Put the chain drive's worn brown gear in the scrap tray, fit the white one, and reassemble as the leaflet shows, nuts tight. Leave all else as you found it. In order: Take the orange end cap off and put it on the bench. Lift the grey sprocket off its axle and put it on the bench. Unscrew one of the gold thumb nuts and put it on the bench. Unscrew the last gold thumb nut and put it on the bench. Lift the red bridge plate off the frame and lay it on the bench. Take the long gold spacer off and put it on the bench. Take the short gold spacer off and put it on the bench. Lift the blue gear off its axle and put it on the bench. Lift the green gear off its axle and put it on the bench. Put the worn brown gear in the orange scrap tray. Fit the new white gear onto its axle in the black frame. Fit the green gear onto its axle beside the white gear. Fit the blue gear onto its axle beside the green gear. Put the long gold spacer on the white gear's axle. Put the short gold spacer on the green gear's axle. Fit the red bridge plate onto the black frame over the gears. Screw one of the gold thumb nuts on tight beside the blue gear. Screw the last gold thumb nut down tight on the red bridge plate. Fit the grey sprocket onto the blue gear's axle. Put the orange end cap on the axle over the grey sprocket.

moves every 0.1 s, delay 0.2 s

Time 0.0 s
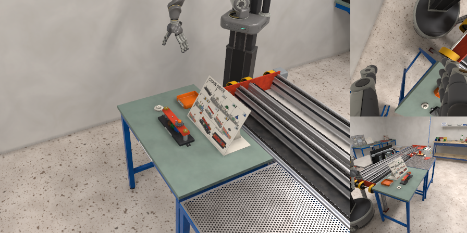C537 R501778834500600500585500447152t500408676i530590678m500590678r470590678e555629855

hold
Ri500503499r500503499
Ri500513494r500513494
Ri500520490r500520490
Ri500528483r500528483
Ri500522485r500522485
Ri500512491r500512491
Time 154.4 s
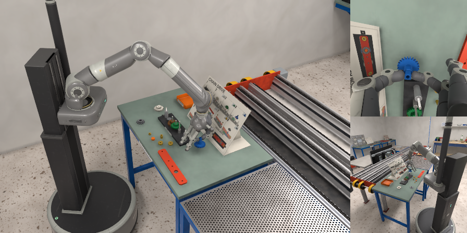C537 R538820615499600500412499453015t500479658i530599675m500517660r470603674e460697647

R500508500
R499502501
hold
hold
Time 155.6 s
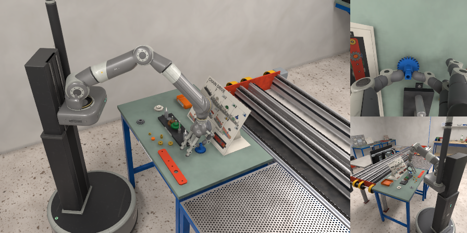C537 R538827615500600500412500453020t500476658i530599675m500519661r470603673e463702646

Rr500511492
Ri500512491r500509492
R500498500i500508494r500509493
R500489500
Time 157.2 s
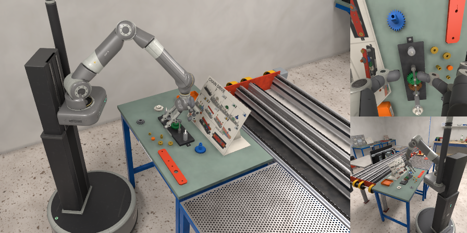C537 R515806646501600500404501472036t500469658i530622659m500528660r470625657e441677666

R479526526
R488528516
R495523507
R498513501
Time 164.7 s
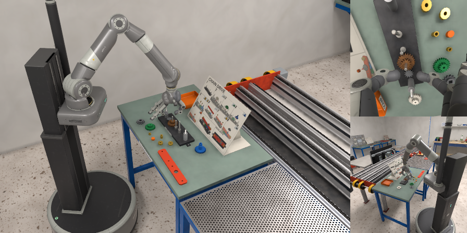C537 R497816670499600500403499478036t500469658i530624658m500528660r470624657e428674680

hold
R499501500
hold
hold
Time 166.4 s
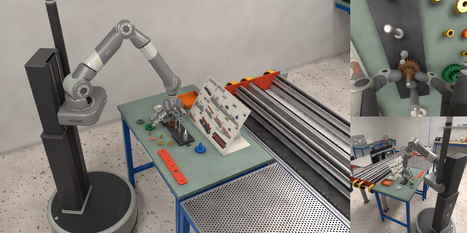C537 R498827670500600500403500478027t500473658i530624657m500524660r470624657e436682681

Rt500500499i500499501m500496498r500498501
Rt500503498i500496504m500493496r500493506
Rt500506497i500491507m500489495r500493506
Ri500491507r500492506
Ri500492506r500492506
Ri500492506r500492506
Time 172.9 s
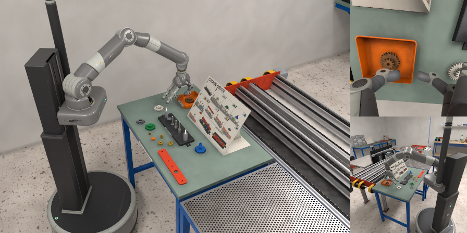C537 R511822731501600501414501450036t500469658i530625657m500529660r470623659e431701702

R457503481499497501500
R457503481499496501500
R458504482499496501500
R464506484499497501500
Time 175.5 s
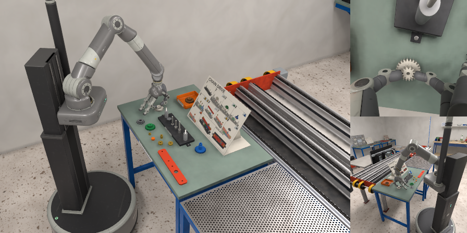C537 R475831716500600500419500442026t500473658i530625657m500522661r470620661e418683699

R500487499t500507497i500492506m500490496r500494504
R502474496i500492506r500494504
R504463492i500492505r500495504
R508459484i500492505r500493504
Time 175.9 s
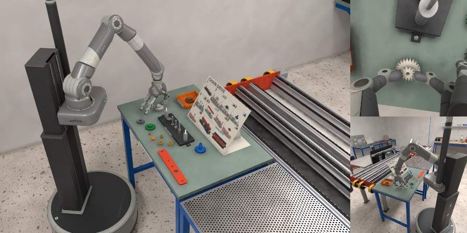C537 R475828716500600500419500442026t500473658i530615665m500522660r470614666e416681698

R512461476i500492505
R516467468499506501500i500492505
R519474463499512501500i500492504r500495503
R521482460500514501500i500495502r500494503
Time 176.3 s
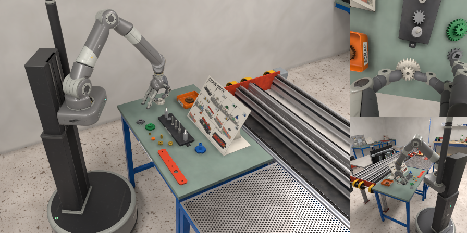C537 R478812709501600500419501442026t500473658i530606671m500522660r470605672e412671691

R522488457500514500500
R523493455500514500500i500496501
R523497456500513500500r500497501
R522506458499511500500
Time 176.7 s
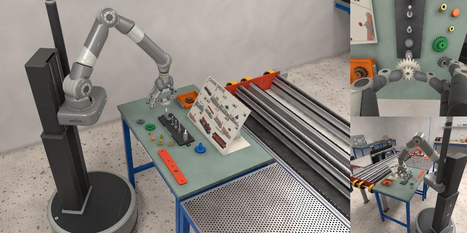C537 R487803691500600500409500459026t500473658i530598675m500522660r470599675e414667684

R520513462499510500500r500497501
R513518475500507500500e521511494
R506519487
R501512496
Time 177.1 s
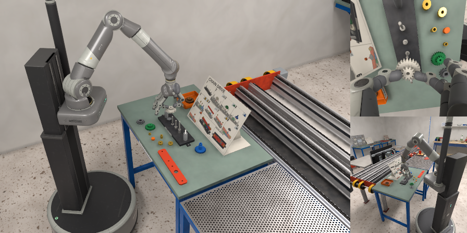C537 R497805673500600500403500476026t500473658i530594676m500522660r470596676e423670680

hold
R500500500
hold
R500500500
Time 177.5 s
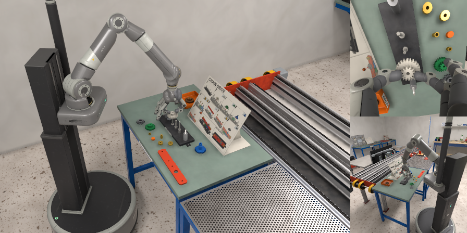C537 R498811670500600500402500478026t500473658i530594676m500522660r470595676e428673679

R499501501500500499500
R499502500
R500505500
R500508500
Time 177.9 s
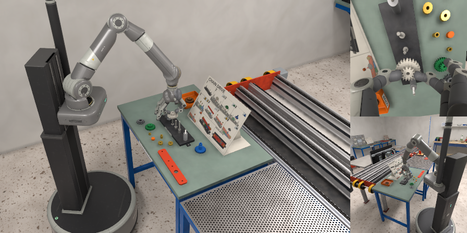C537 R498811670500600500402500478026t500473658i530594676m500522660r470595676e427673679

R500515500
R500521500
R500525500
R500524500500500499500
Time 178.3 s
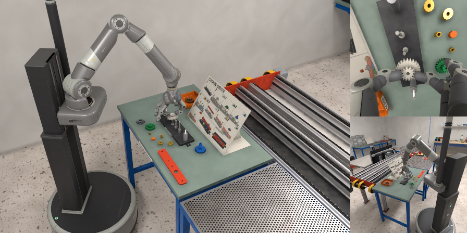C537 R498815670501600500402501478026t500473658i530594676m500522660r470595676e429675680

R500519500
R500513499
R500506500
R500501500
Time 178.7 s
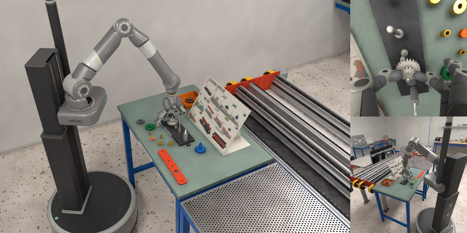C537 R498825670501600500402501478026t500473658i530594676m500522661r470595676e434681681

hold
hold
Rt500505497m500492496
R500500500t500502499m500497499
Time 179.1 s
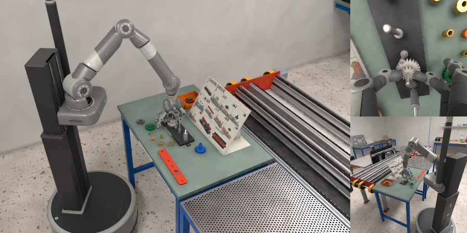C537 R498827670501600500402501478026t500473658i530594676m500522661r470595676e435681681

Rt500499500m500501500
Rt500498500m500502500
Rt500496500m500504500
Rt500495500i500507497m500506500r500507497
Rt500497500i500515492r500517491
Ri500521488r500517491
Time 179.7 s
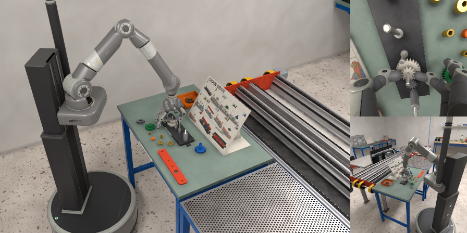C537 R498827670501600500402501478029t500472658i530594676m500524661r470595676e435681681

Ri500519488r500516490
Ri500515489r500514490
R500498500i500509493r500510492
R499488500i500506495r500508493
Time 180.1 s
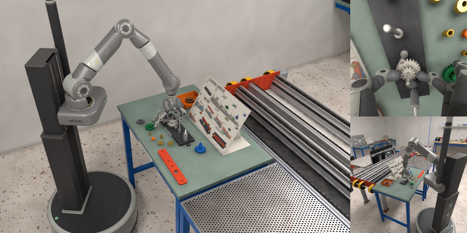C537 R498827670501600500402501478036t500469658i530614665m500529661r470613667e435681681

R498475500
R496462499
R492456498i500501499
R484456498
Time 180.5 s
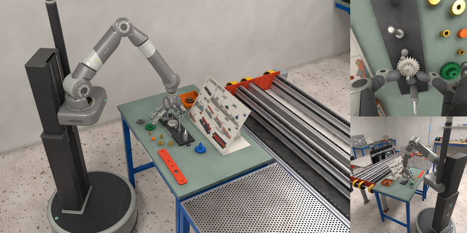C537 R498821670502600500402502478037t500469658i530623658m500529661r470623658e432678681

R476460497m500500499
R466471496
R457484495500500502500
R454501495
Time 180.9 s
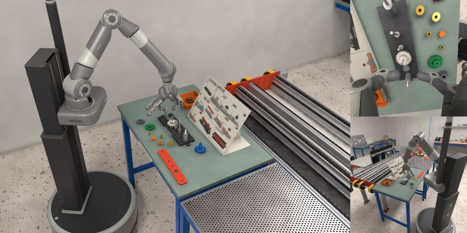C537 R491802669502600500403502478037t500469658i530624657m500529660r470624657e418665676

R456515495
R465529496e501500499
R474538497499500501500e515509505
R483544497
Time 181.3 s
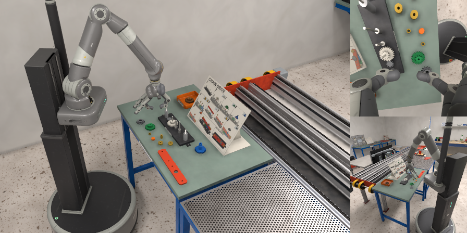C537 R472801667501600501403501478037t500469658i530624657m500529660r470625657e407658672

R490544499
R495536499
R498525499
R499512500
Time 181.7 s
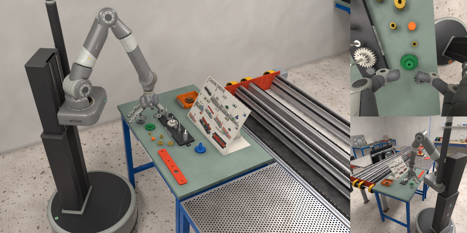C537 R464820666500600499402500478037t500469658i530624657m500529660r470625657e417664675

hold
hold
hold
R500505500
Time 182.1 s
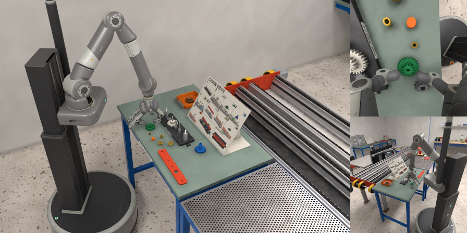C537 R464827666500600500403500478037t500469658i530624657m500529660r470625657e423668676

R500510500
R501511500
R501509500
R500505500
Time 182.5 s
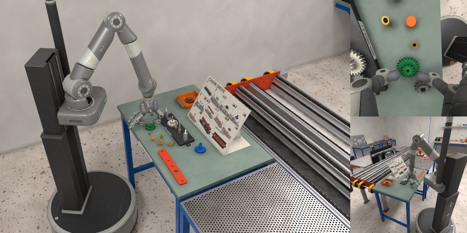C537 R464829666500600500402500478037t500469658i530624657m500529660r470625657e425669675

hold
hold
Rt500505499m500496500
Rm500495500
Rt500505500
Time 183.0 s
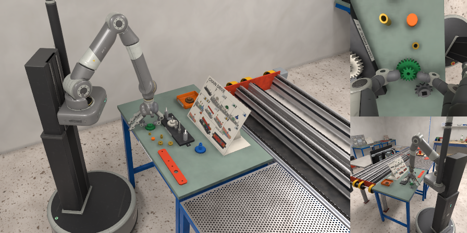C537 R464831666500600500403500478037t500469658i530624657m500529660r470625657e427671675

Rm500495500
Rt500503500m500495500
Rt500503500m500495500
Rt500500499i500500501m500498499r500499501
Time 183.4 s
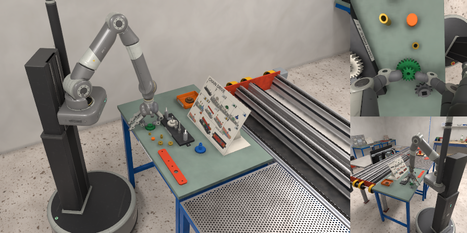C537 R464831666500600500403500478026t500474658i530624657m500523660r470625657e427671675

Rt500502498i500496504m500494497r500494505
Rt500504497i500493506m500491495r500493506
Rt500505497i500493506r500492506
R500499500t500507497i500492506m500490496r500492506
R500494500i500492506r500492506
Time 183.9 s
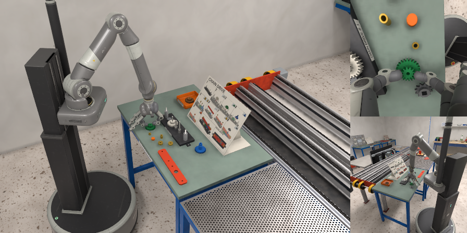C537 R464831666500600500403500478026t500473658i530621660m500522660r470620661e427671675

R502486499i500492506r500492505
R510475498i500492505r500492505
R519468497500499500500i500492505r500492505
R525471496500494501500i500492505r500492505
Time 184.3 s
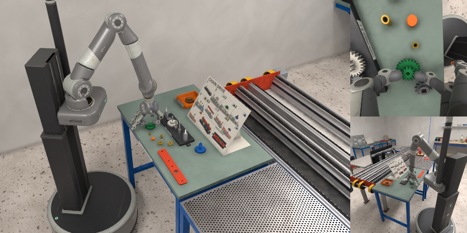C537 R464828666500600500403500478026t500473658i530612667m500522660r470611668e425669675

R528478495500488501500i500492505r500492505
R532482494500484500500
R536482494500483500500
R540483494500483500500
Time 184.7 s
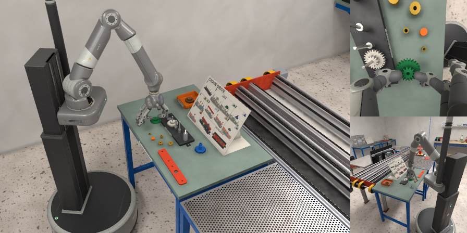C537 R474816665500600500405500469026t500473658i530603673m500522660r470601674e420665674

R543486493500482500500
R540491493500482500500
R533495494500484499500
R525503496500491499500
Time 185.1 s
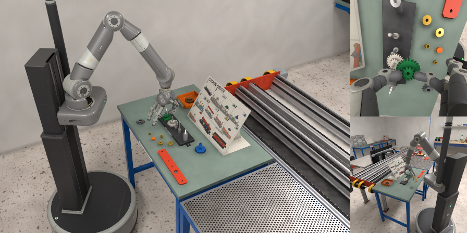C537 R491809662499600500417500444026t500473658i530599675m500522660r470598675e426667670

R517509497
R509508499
R503502500
R500499500
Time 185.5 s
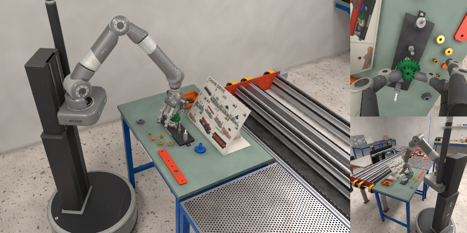C537 R503810660499600500426499432026t500473658i530599675m500522660r470598675e433672669

hold
hold
R500501500
R500502500500499500500
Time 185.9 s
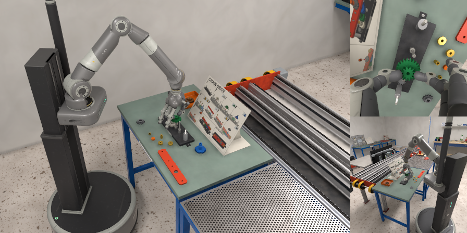C537 R504811660500600500426500433026t500473658i530599675m500522660r470598675e434672669

R500505500
R500507500
R499512500
R500517500
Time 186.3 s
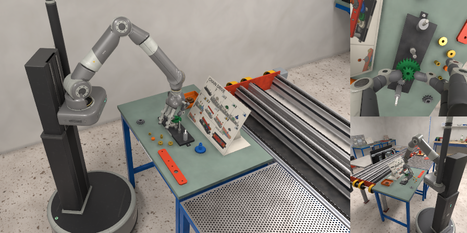C537 R504812660500600500427500432026t500473658i530599675m500522660r470598675e434673669

R500519500
R500518500
R500515499
R500512500
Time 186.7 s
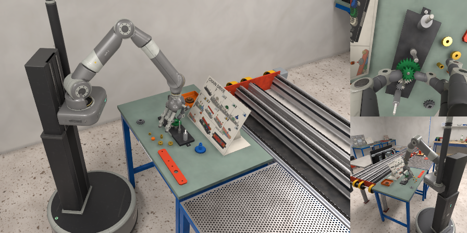C537 R504819660500600500427500432026t500474658i530599675m500522660r470598675e438676670

R500506500i500500499m500489494
hold
Ri500499500
Ri500496501m500489495
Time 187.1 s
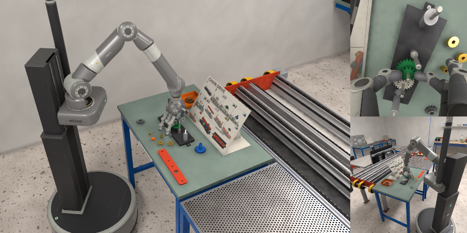C537 R504824660500600500427500432026t500474658i530599675m500522661r470598675e440679670

Rt500505498i500497501m500492496
Rt500502499i500500501m500497499
Rt500499500i500503499m500501500
Rt500498500m500502500
Rt500496500m500504500
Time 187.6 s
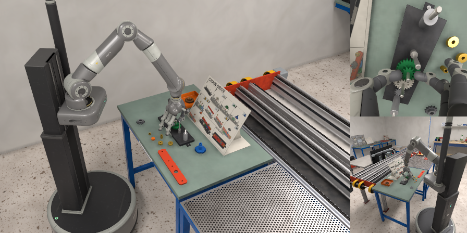C537 R504824660500600500427500432026t500473658i530597675m500522660r470598675e440679670

Rt500495500i500507496m500506500r500506497
Rt500497500i500516490r500515491
Ri500516490r500519487
Ri500516489r500517488
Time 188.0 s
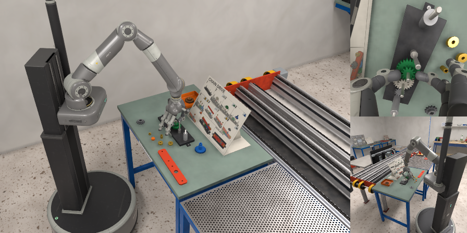C537 R504824660500600500427500432034t500470658i530601673m500527660r470601674e440679670

Ri500511492r500512491
R500498500i500509493r500508494
R500488499i500506495r500504496
R501476498
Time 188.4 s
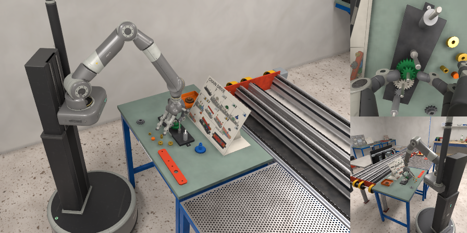C537 R504824660500600500427500432037t500469658i530620661m500529660r470621660e440679670

R506466492r500503497
R512463485t500505500m500495500
R520470475500502500500t500502499m500497499r500504497
R525480467500504500500t500504498i500496504m500494497r500501499e510501483
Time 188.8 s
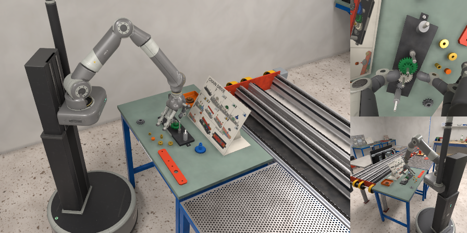C537 R505812657500600500427500432037t500469658i530624657m500529660r470621661e436674669

R528491463500506501500t500499500i500501500m500499500r500503497e518509482
R529499462500508501500t500501499i500498501m500496499r500501499e522515484
R529506463500509500500t500501501i500501498m500500502r500502498
R529509463500508499500t500501500i500502498m500498500
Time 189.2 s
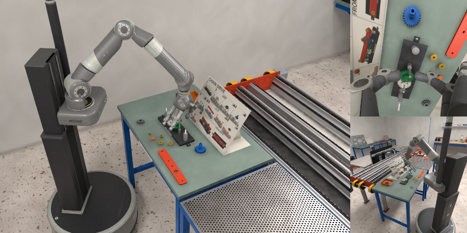C537 R516805643500600500422500438029t500472657i530624658m500524659r470623658e439674662

R529512463500507499500t500504499i500501499m500495498r500495504
R528514463500506499500t500502500i500503497m500501500r500501499
R526518466500506499500i500505496m500502501
R524520469500506499500i500503497
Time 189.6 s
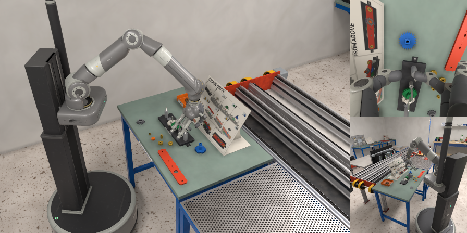C537 R529809627499600500415500447024t500474657i530619662m500521659r470622659e450684655

R517521479500504499500i500503497
R509519489i500505496
R503511496i500505496
hold
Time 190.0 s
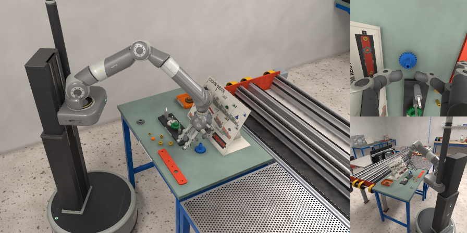C537 R538818615499600500412499453026t500474658i530618663m500524660r470625657e460696647

Ri500505496
hold
hold
hold
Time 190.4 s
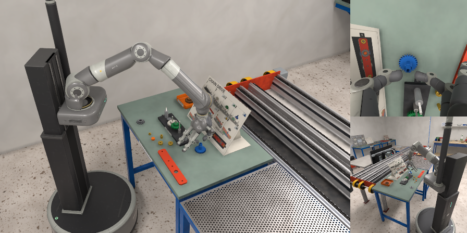C537 R538819615500600500412500453026t500474658i530623658m500524660r470625657e461698646

R500505500
R500510500
R500513500
R500512501
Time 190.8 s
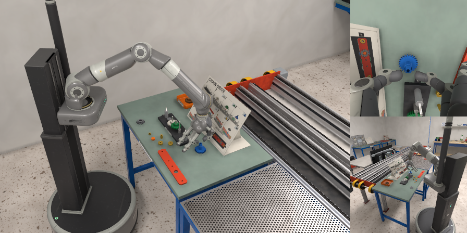C537 R538821615500600500412500453026t500474658i530624658m500524660r470625657e461698647

R500511501
R500510500
R500506499
hold
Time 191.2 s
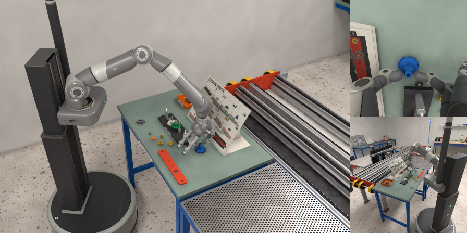C537 R539826615500600500412500453026t500474658i530624658m500524660r470625657e463702646

hold
Rt500504500m500496500
Rt500505500m500495500
Rm500495500
Rt500504500m500495500
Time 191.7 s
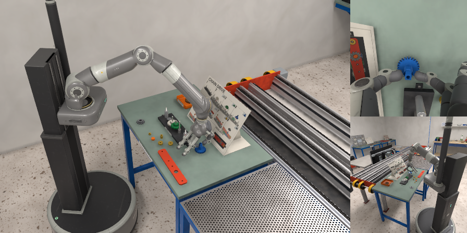C537 R539827615500600500412500453025t500475658i530624658m500523660r470625657e463702646

Rm500495500
Rt500503500m500495500
Rt500499499i500501499m500498498r500500501
Rt500502498i500499501m500494496r500496504
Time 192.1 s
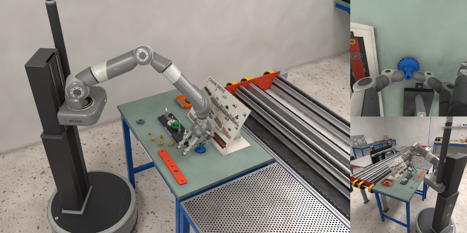C537 R539827615500600500412500453015t500479658i530624658m500517661r470625657e463702646

Rt500504497i500494505m500491495r500493506
Rt500505497i500491507m500491495r500491508
R500499500t500506497i500491507m500490495r500492507
R500493500i500492506r500492506
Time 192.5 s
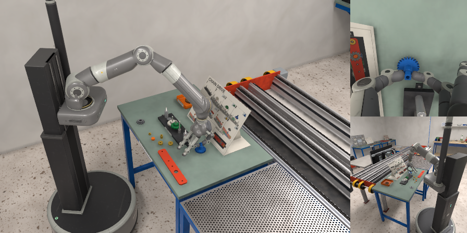C537 R539827615500600500412500453015t500479658i530620661m500517660r470620661e463702646

R499485501i500492505r500492506
R497472504i500492505
R494462507i500492505r500499501
R487458514i500492505
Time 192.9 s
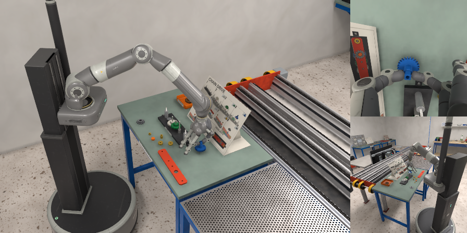C537 R538823615500600500412500453015t500479658i530609669m500517660r470609670e462700647

R481460522
R476466529
R472474534
R469482536
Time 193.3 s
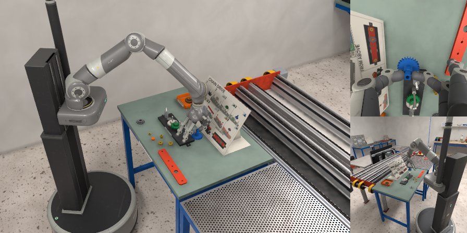C537 R532805623501600500412501453015t500479658i530601674m500517660r470608670e454687651

R467488538
R467493538
R469497536
R476504528
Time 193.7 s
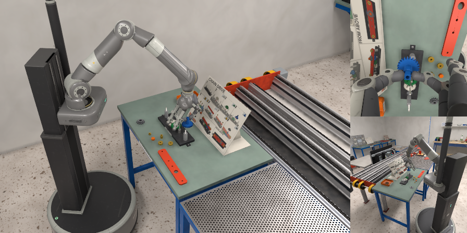C537 R518798639501600500412501453015t500479658i530600675m500517660r470608670e440674660

R484508519500501501500
R493507509
R498502502500500501500
hold
